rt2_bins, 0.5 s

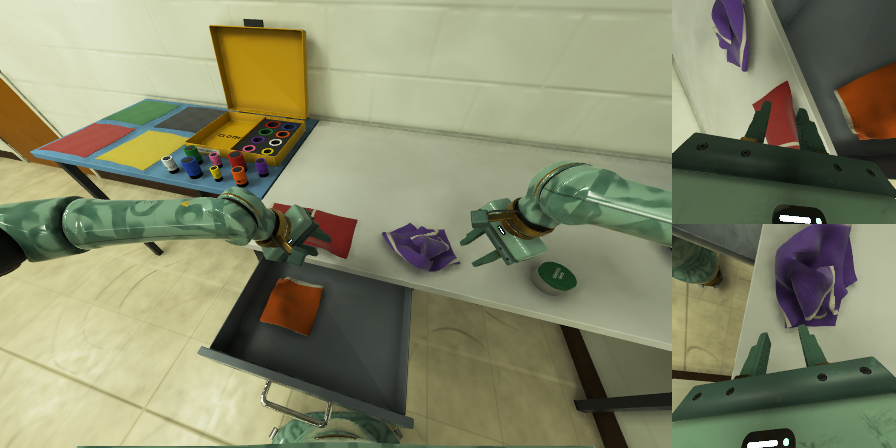R 453 -301 890, 19 13 -97, 94 27 22, 40. L 476 38 884, 30 -56 -77, -36 68 -64, 36. Base. Head 0 49. Camera 174 0 1299, 66 0 -75, 0 -100 0

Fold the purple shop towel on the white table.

0 130 129 121 122 118 152 162 158 58 132 166 146 107 172 128 128 128 128 128
